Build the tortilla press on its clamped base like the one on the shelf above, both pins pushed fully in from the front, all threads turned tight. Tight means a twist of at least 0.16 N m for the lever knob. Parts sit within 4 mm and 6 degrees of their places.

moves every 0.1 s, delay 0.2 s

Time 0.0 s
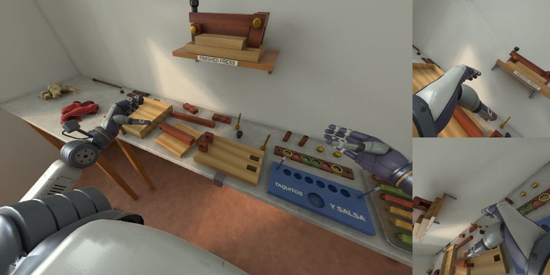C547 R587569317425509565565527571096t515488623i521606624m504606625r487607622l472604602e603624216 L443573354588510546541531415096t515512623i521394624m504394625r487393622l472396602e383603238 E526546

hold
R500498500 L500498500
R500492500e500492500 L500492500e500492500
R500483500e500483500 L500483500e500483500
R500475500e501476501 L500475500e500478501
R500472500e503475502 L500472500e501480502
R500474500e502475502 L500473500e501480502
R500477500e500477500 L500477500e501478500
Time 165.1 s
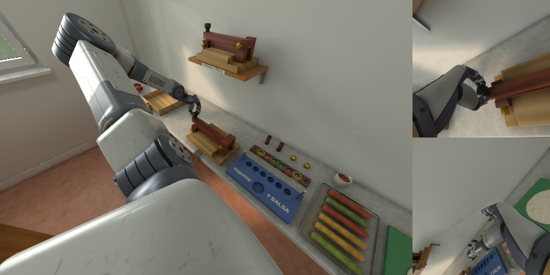C547 R623569246479509597595527517096t515488623i521606624m504606625r487607622l472604602e574623156 L484623414504600500442502419025t515472624i524433625m506432625r490457556l478458551e427527343 E563546

L501501500500511500500
L500501500500510500500t500483495i499508498m500508497e493515499
L500500500500510500500t500484495
L500500500500510500500i499507498
L500500500500510500500
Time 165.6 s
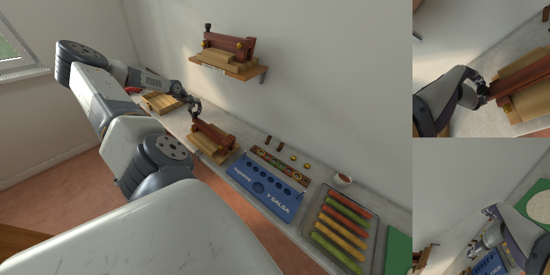C547 R623569246479509597595527517096t515488623i521606624m504606625r487607622l472604602e574623156 L484623414504600499430502429025t515472624i524433625m506432625r490457556l478458551e422535341 E563546

L500501500500510500500t500483495i499508498
L500501500500516501500
L500501501499529501500
L500501501499542500500
L500501502500551499500
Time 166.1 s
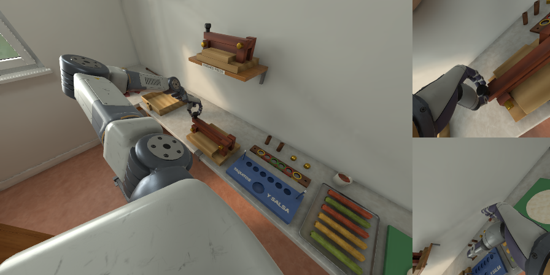C547 R623569246479509597595527517096t515488623i521606624m504606625r487607622l472604602e574623156 L484624414503600498415502447025t515472624i524433625m506431625r490457556l478458551e419542342 E563546

L500501502500556500500
L501500501500554500500
L501500501500545500500
L501500500500532500500
L499500500500519501500t500485496i499507498m500507498
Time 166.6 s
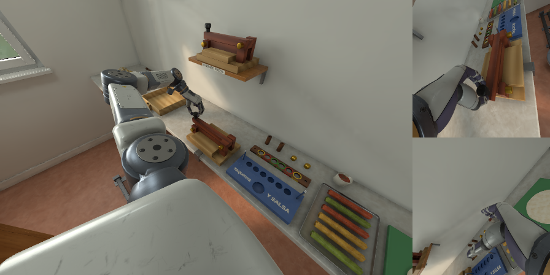C547 R623569246479510597595527517096t515488623i521606624m504606625r487607622l472604602e574623155 L484623414501600496406503535025t515472624i524433625m506431625r490457556l478458551e436555355 E563546

L499500499500506501500t500494498i499503499m500503499
L499500499500496501500t500501500i500499500m500499500
L499500499500483500500t500503500i500497500m500497500
L499501500500470500500t500504500i500495500m500495500
L499501499500456500500t501509500i500492500m500492500r500502504l500501503
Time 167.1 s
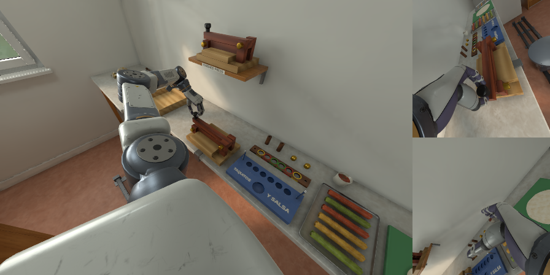C547 R623569246479509597595527517096t515488623i521606624m504606625r487607622l472604602e574623156 L484623414500600496411502546028t514474624i524432625m506430625r490457556l478458551e440556358 E563546

L499500499500447500500t500507500i500494500m500495500r500501503
L499499498500445500500m500498500r500502506l501503504
L500499499501449500500t500501500r500501504l501501504
L500499499501455500500r500500504l500500503
L501499500501467499500r500500502l500500503
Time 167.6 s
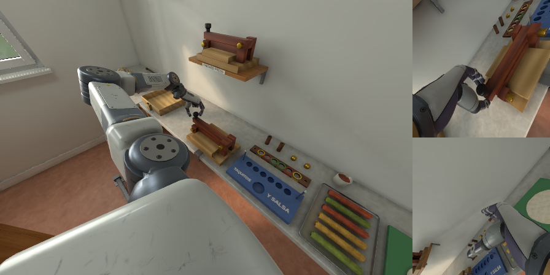C547 R623569246479509597595527517096t515488623i521606624m504606625r487607622l472604602e574623156 L483624414502600497408501461044t515482624i524424625m506423625r490459562l479461556e421547344 E563546

L501499500501477499500r500500502
L501500500500482500500
L500501500500483500500r500500502l500500501
L500500500500483500500r500501501e514476504
L500500500500483500500r500501501
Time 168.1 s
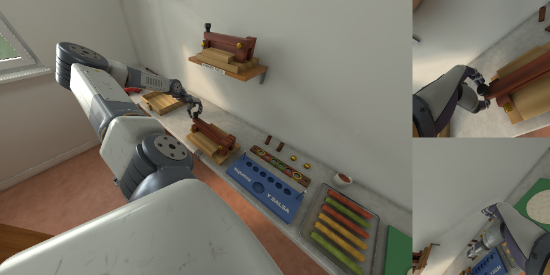C547 R623569246479509597595527517096t515488623i521606624m504606625r487607622l472604602e574623156 L484624414503600499433502426044t515483624i524424625m506423625r490459565l478461559e423533342 E563546

L501500499500483500500e521474506
L501500499500484500500
L501500499499485499500
L500500500499485499500
L499500501500485499500
